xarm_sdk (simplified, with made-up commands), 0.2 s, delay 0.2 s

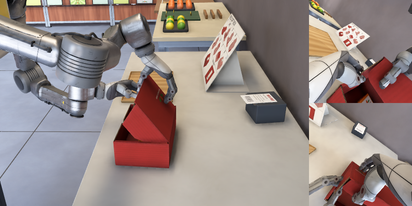R 585 64 155, -28 4 -96, 96 -6 -28, 79, tips 11 2 133, 25 97 135, 7 98 135, -11 97 131. L 550 112 118, 85 -45 -27, -46 -89 -1, 2, tips 17 -43 134, 26 -61 136, 8 -60 136, -11 -53 129. Base. Camera 653 -1010 627, -6 90 -43, 100 5 -3
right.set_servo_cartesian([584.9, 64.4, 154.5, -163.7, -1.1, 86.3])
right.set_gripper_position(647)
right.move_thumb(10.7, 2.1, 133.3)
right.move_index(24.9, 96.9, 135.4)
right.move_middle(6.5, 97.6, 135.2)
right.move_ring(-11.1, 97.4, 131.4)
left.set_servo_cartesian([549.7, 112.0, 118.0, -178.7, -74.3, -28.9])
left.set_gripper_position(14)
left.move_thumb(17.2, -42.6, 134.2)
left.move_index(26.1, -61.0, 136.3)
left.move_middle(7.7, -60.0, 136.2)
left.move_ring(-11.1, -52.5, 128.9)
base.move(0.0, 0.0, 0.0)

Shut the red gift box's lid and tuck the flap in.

right.set_servo_cartesian([588.0, 63.8, 150.4, -162.7, -0.8, 86.1])
right.set_gripper_position(518)
right.move_thumb(12.7, 14.3, 134.3)
right.move_index(25.0, 96.2, 135.5)
right.move_middle(6.5, 96.0, 135.3)
right.move_ring(-11.0, 96.6, 131.4)
left.set_servo_cartesian([545.0, 113.1, 122.0, -179.6, -73.9, -28.7])
left.set_gripper_position(35)
left.move_thumb(16.7, -40.6, 133.6)
left.move_index(25.6, -63.0, 135.6)
left.move_middle(8.7, -63.4, 135.6)
left.move_ring(-10.8, -55.8, 128.8)
